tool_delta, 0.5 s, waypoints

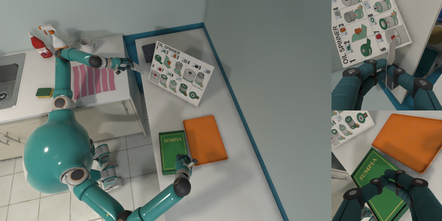R 53 997 242, 10 73 68, 72 42 -56, 0, tips 0 -5 145, 12 4 147, -12 5 146. L -267 956 832, 71 59 37, -58 80 -15, 0, tips 0 7 144, 12 -7 146, -12 -6 146. Base. Camera 1164, -4 89 46, 100 4 0

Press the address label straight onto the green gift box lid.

R499500500t500502499i500498499m500499500 L622503479501504505500t500494497i500505498m500506497 B500500500
